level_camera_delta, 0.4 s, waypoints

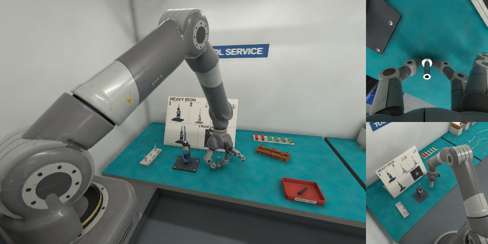R 147 565 690, 0 100 0, 94 0 35, 25, tips 0 -27 175, 30 119 162, 0 22 177, -30 124 157. Base. Camera 590, -2 43 90, 100 5 0

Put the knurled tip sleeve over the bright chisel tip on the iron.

R501501500500499500495t500505500i500505496m500498499r500501500 B500500500
